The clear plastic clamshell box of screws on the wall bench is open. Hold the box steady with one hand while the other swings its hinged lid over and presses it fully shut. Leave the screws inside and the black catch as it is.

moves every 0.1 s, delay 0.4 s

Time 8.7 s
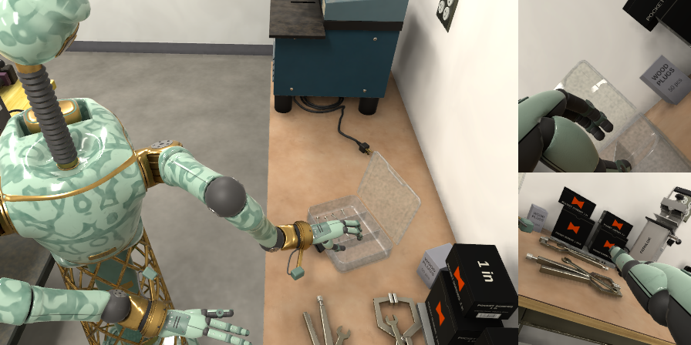C544 R478699345548586518584462461023t547587563i522618585m503628586e394640332 L550703401565574519429567480033t513482604i518436605m503436605e482639379

L469501494500503500500t500505500
L469501493500504500500t500505500
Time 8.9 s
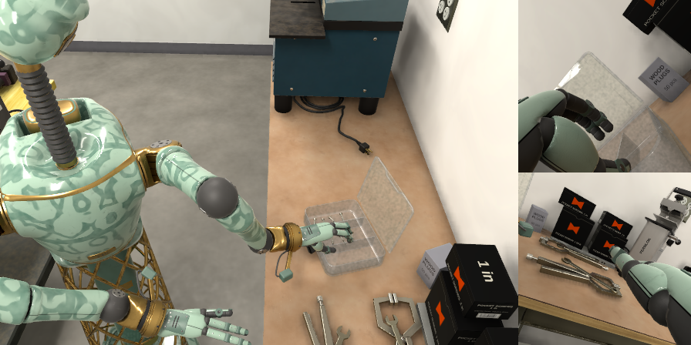C544 R478699345548586518584462461023t547587563i522618585m503628586e394640332 L544703399565574517428567481033t513482604i518436605m503436605e478638377

L469500493500504500500
L471500494500504500500
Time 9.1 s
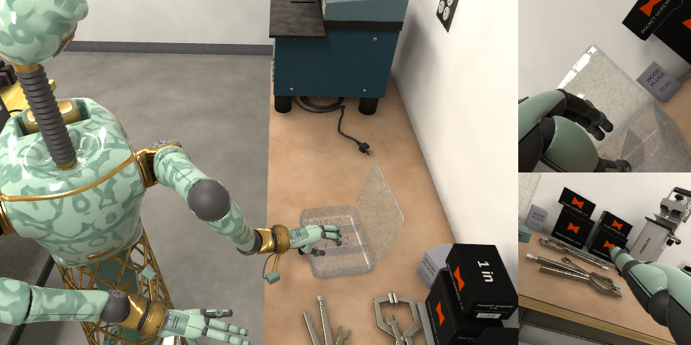C544 R478699345548586518584462461023t547587563i522618585m503628586e394640332 L538703397565574516428567483034t512483605i518436605m503436605e475637375

L475498495500504500500
L485489497t501503500
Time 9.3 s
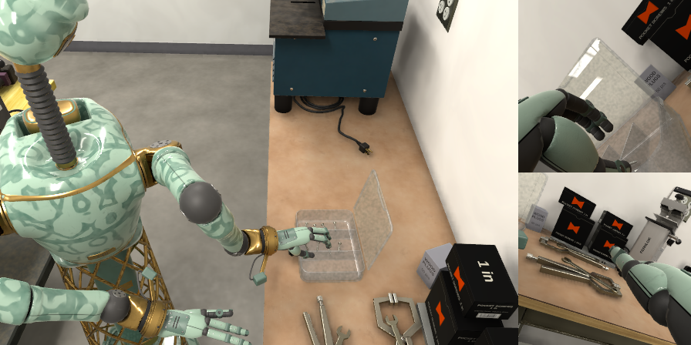C544 R478699345548586518584462461023t547587563i522618585m503628586e394640332 L531703396566574514427567485035t512484604i518436605m503436605e471637373

L497478499t501500500
L510469498498501500500t500498500e499466518
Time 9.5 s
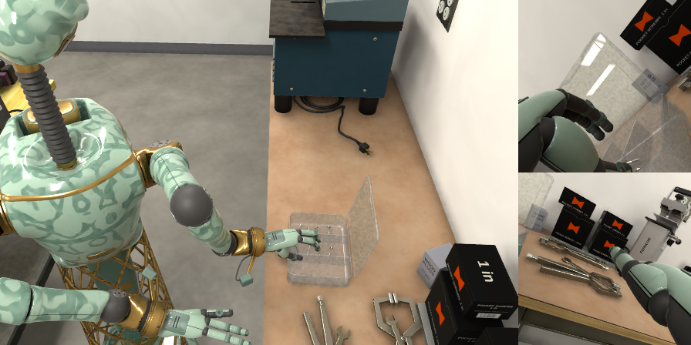C544 R478699345548586518584462461023t547587563i522618585m503628586e394640332 L525703394566574512427567487037t512486605i518436605m503436605e468637372

L520464497494502501500
L529461503489504502500t500498500
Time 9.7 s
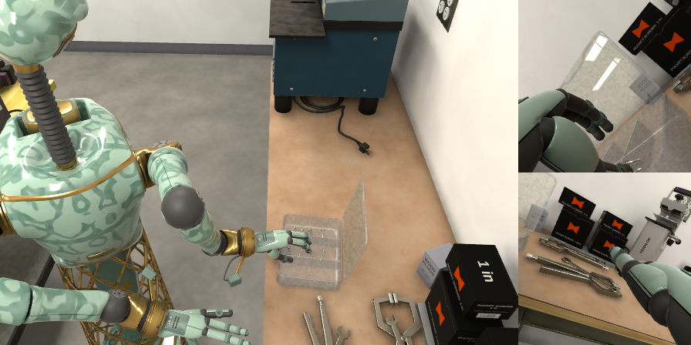C544 R478699345548586518584462461023t547587563i522618585m503628586e394640332 L521701393566574511426567489039t512488605i518436605m503436605e465635371

R499500502 L535459512486506503500
R500502510500498500500 L532459524484506503500
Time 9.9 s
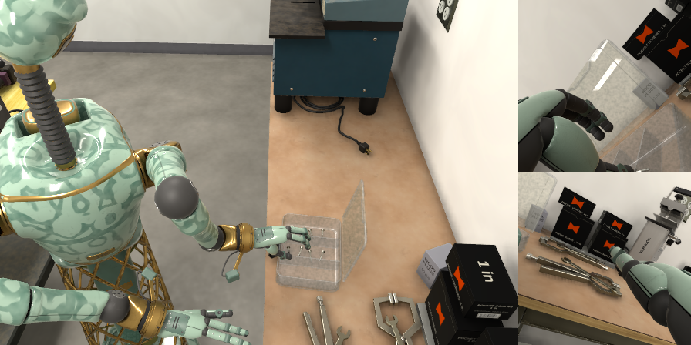C544 R478699345548586518584462461023t547587563i522618585m503628586e394640333 L523694392566575509426566488038t513487605i518436605m503436605e464628375

R502503522500495500500 L524460533483506503500e506468566
R506505537500491500500 L513464539483506502500e495477562
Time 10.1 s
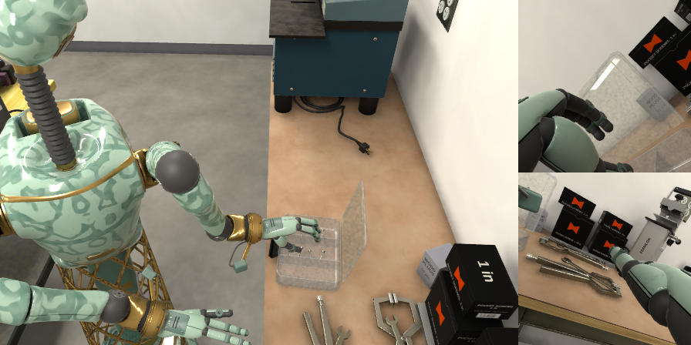C544 R478699345548586518584462461023t547587563i522618585m503628586e394640333 L532684393564577499424563484037t513486605i518436605m504436605e466618383

R508507548500489500500 L504469540484507502500e488486545
R510508554500487500500 L502474537485506502500e490494521
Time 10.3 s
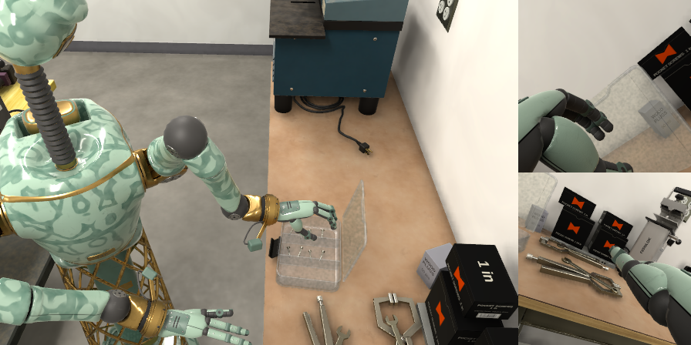C544 R479700348547586520585462463023t547587563i522618585m503628586e395640333 L539675398561578486421558480037t513486605i518436605m504436605e469609397

R511509556500486500500 L505478531488505503500e499499504
R511509553500487500500 L518483518493503502500e513505492
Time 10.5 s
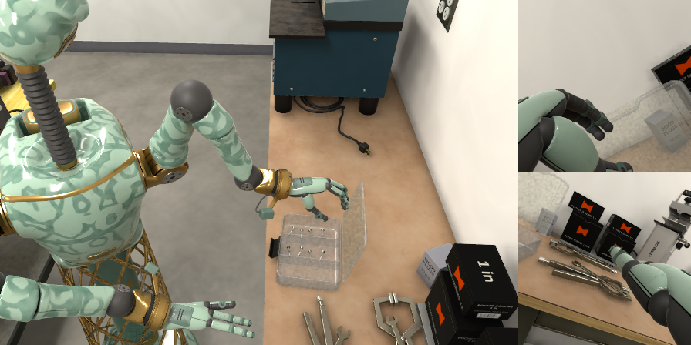C544 R481701358545586523587462469023t547587563i522618585m503628586e398641335 L541668406558577473419553477036t513486605i518436605m504436605e468603412

R510508548501489499500 L531488506e523510484
R507506536501492499500e513516513 L531493499e524512483
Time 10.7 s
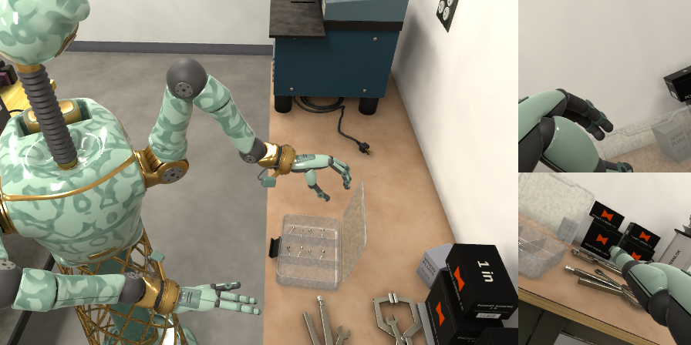C544 R483703367543586526589462476023t547587563i522618585m503628586e403643338 L542664412556575464417550475036t513486605i518436605m504436605e465601418

R503503523500494500500e508513507 L522496496e518510486
R499501512 L509497496e511507492
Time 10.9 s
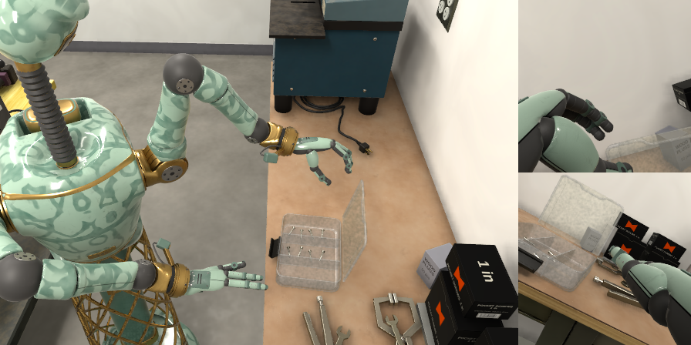C544 R485705379540586530592462485023t547587563i522618585m503628586e409645343 L545660417553574459415547475036t513486605i518436605m504436605e466602417

Le506504497
hold
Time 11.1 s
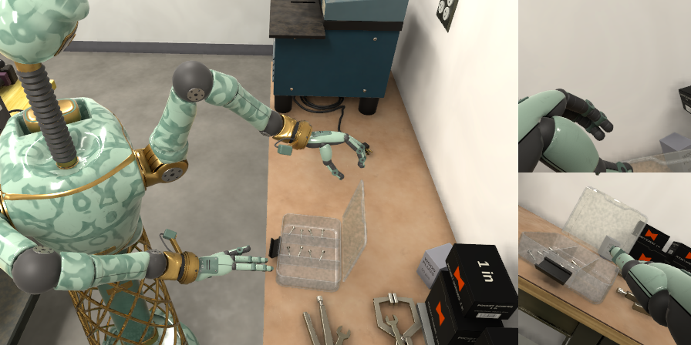C544 R488706387539586533592462491023t547587563i522618585m503628586e412648346 L553658417553574459415546475036t513486605i518436605m504436605e471604414

hold
R506506501500499500500e502518501 L502508497501502500500t500496500i500503500m500504500e513509492
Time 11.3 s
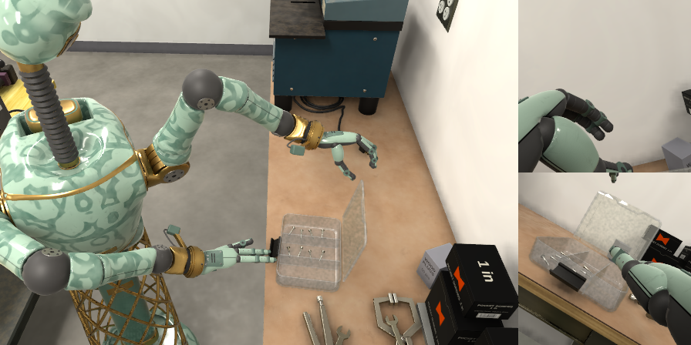C544 R489707390537586534592462494023t547587563i522618585m503628586e413650347 L556658416553574459415546475036t513486605i518436605m504436605e473605412

R512513502e502533501 L505517493503504500500t500495500i500504500e521515485
R510517501e501534502 L504524493t500495500i500504500m500504500e522516487
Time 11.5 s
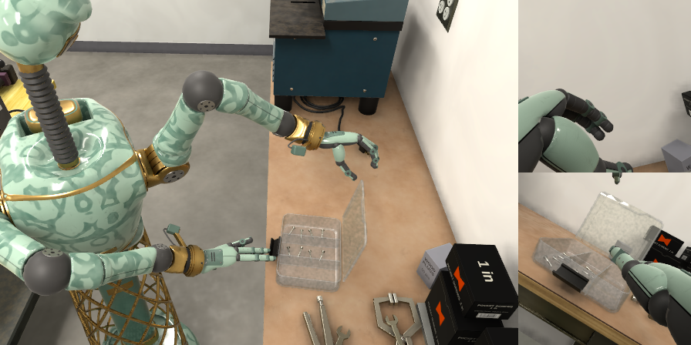C544 R488706390538586534592462494023t547587563i522618585m503628586e413650347 L556658416553574459415547474036t513486605i518436605m504436605e473605412

R505518500e500529504 L500525496501502500500t500495500i500504500m500504500e519515493
R501516500500499499500 L496521500t500496500i500504500m500504500
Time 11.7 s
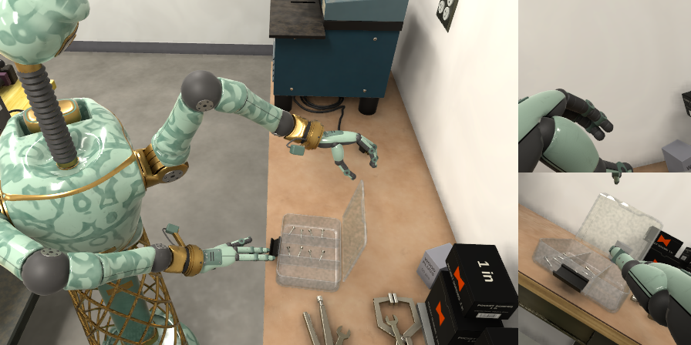C544 R489707391537586534592462494023t547587563i522618585m503628586e413653347 L556659415553574458415547476035t513485605i518437605m504437605e474607410

R498512501 L493516502t500495500i500504500m500504500
R497507501 L494508502t500495500i500504500m500504500
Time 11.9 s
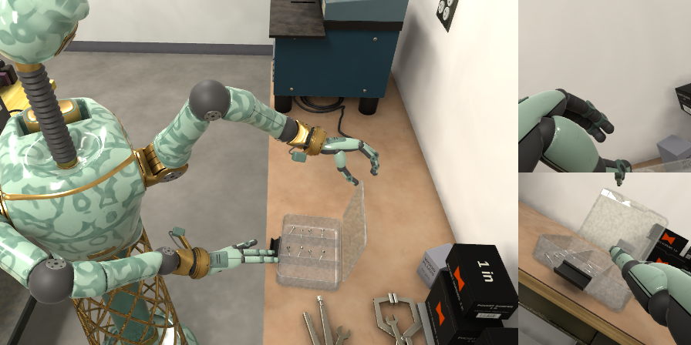C544 R492711391537586534593463494023t547587563i522618585m503628586e413660347 L558664413552575459415547479029t513481605i518440605m504440605e479610407

R497502501 Lt500495500i500504501m500504501
Lt500495499i500504500m500504500
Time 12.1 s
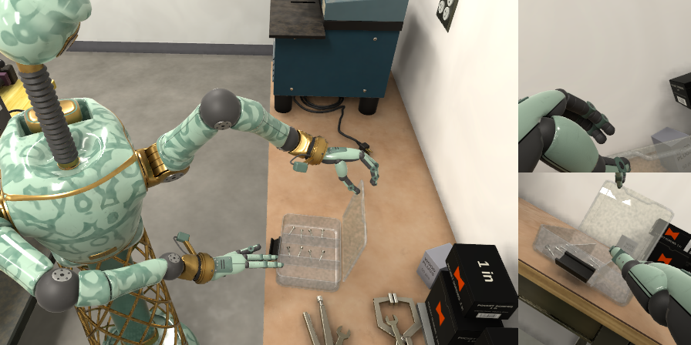C544 R493715391537586535592462495023t547587563i522618585m503628586e413665347 L558669413551575458414547480024t513479605i518442605m504442605e482612406

Rm500498502 L499500500t500495500i500505500m500505500
Lt500496500i500506500m500505500
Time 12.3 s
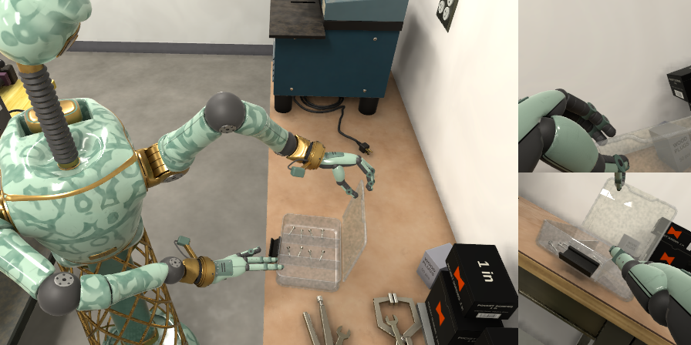C544 R493717391537586535592462495024t547587563i522618585m503630584e412667348 L557671413551575458414547480019t513476605i518445605m504445605e483613406

Rm500498503 Lt500496500i500505500m500505500
Rm500498503 Lt500501500i500506500m500505500
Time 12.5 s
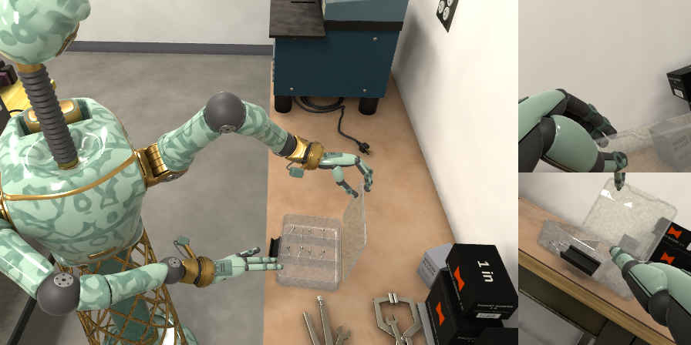C544 R493717391538586535592462495024t547587563i522618585m503630584e412667348 L557671413551575458414547480012t513472604i518448605m504448605e483613406

Rm500497503 Li500501500m500505500
Rm500498502 Li500501499m500506500
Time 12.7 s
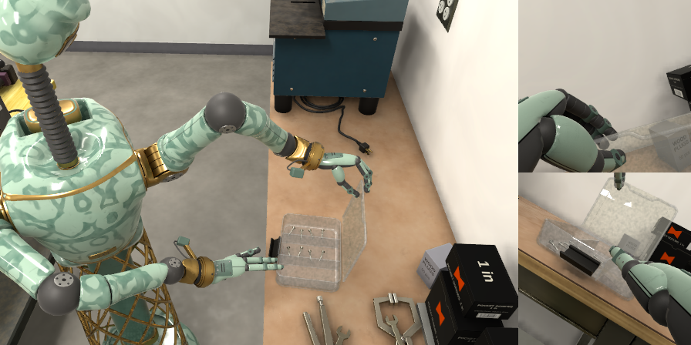C544 R493717391537586535592462495024t547587563i522618585m504630584e412667348 L557672413551575458414547480007t513471605i518451606m504451605e483613406

Rm500498503 L498500499t500493498i500505498m500500499
Rm500497504 Lt501489497i499507498m500500499
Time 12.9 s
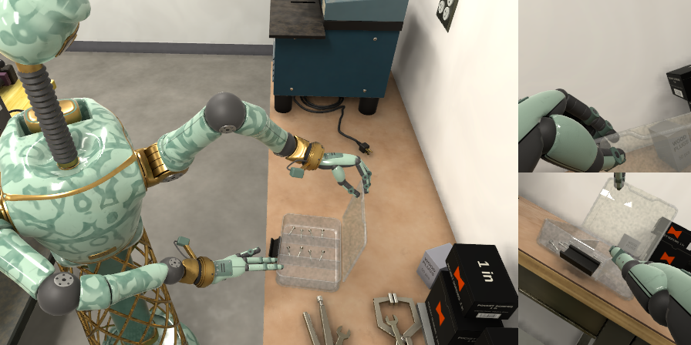C544 R493717391538586535592462495024t547587563i522618585m504631584e412667348 L557671413551575458414547480006t513471605i518452606m504453606e483613406

Rm500497504 L498499500t501488497i499508498m500501498
Rm500496504
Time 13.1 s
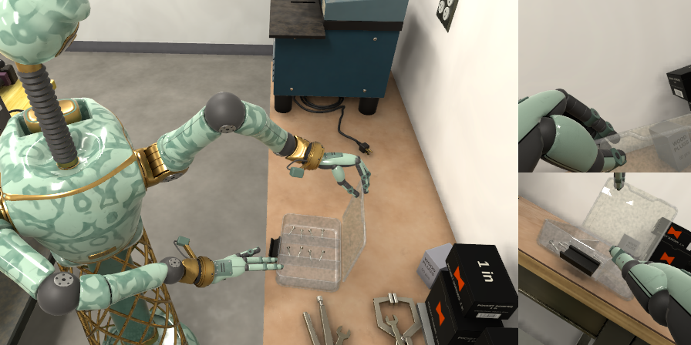C544 R493717391538586535592462495024t547587563i522618585m504630584e412667348 L557671413551575458414547480006t513472605i518452606m504455606e483613406

Li500508497m500503498
Rm499496504 L497499501500500499500
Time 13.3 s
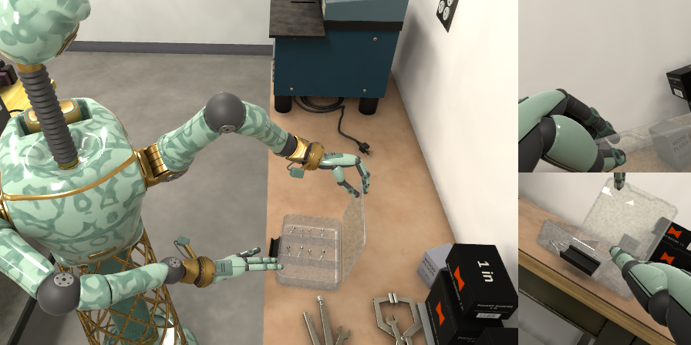C544 R493717391538586535592462495024t547587563i522618585m504630584e412667348 L557672413551575458414547480004t513470604i518453606m503454606e483613406

L493499501499502498500
L487498503498504498500
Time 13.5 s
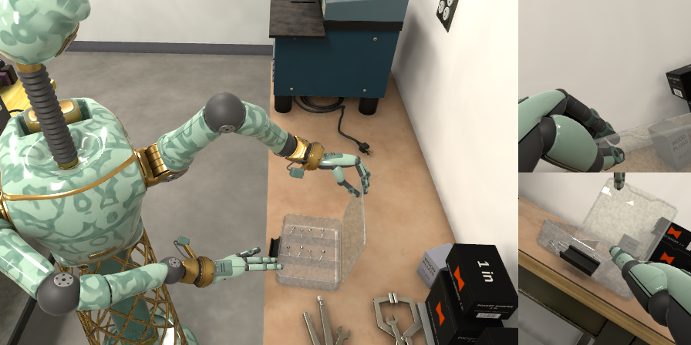C544 R493717391538586535592461495024t547587563i522618584m504630585e412667348 L556671413551575458414547480003t513469604i517453606m503454605e483613406

L479498505496507497500
Rm499496504 L471501506496511495500
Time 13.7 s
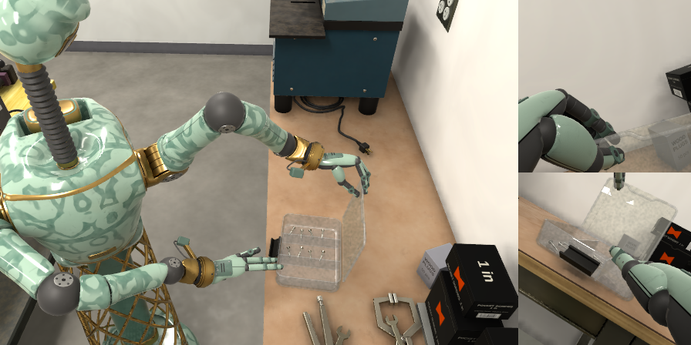C544 R493717391538586535592462495024t547587563i522618584m504629585e412667348 L556671413551575458414547480003t513470605i518454606m503454605e483613406

L465504507496514494500i499504499e513507517
L462509507497517494500e520515516
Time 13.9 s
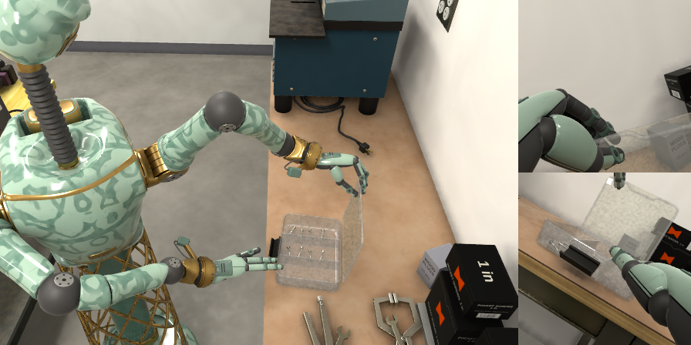C544 R493717391538586535592462495024t547587563i522618584m504629585e412667348 L554671413551574456414548482002t513469604i518454605m503454605e483612408

R498501500m499496504 L461515507500519493500i499505498m500503499
L462520507502520491500e525523531
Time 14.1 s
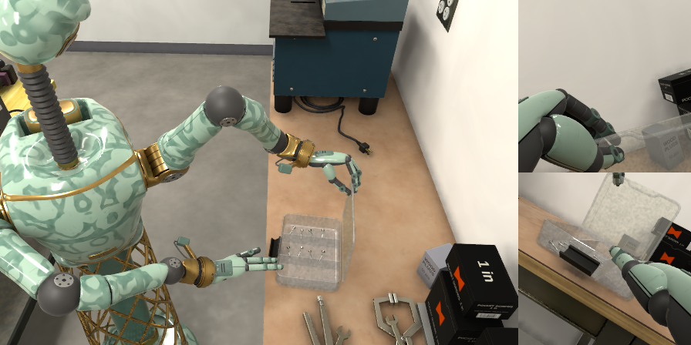C544 R493717391538586535592461495024t547587563i522618584m504629585e412667348 L546671415549570448415552489000t513468604i518456605m503455605e483612412

Rm499497504 L464525506505520490500e524528532
L469528505508518490500t501491497e519529529
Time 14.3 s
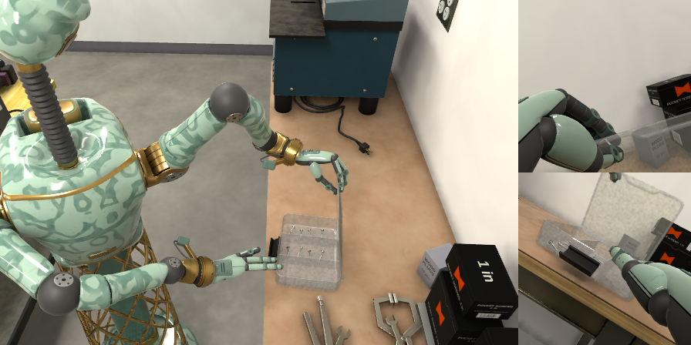C544 R493717391538586535592461495024t547587563i522618584m504629586e412667348 L540673416546567442416554496000t513468604i518456605m503455605e487614415

Ri500502497m499496504 L474529504509516491500e514527524
Ri500502497m499496504 L480527503510514492500
